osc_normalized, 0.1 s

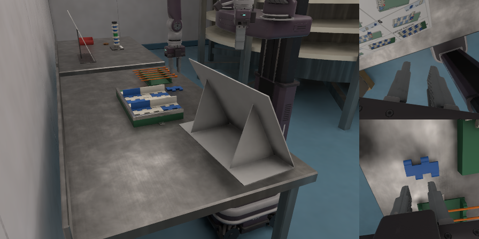R 349 -181 106, 0 0 -100, 100 1 0, 30. L 269 258 311, -1 -1 -100, -49 -87 1, 30. Base. Camera 857 1133 520, -34 -83 -44, -93 38 0

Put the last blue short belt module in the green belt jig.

[-0.002, -0.031, -0.082, 0.000, 0.000, 0.000, 0.37, -0.002, 0.000, 0.000, 0.000, 0.000, 0.000, 0.37, 0.000, 0.000, 0.000]
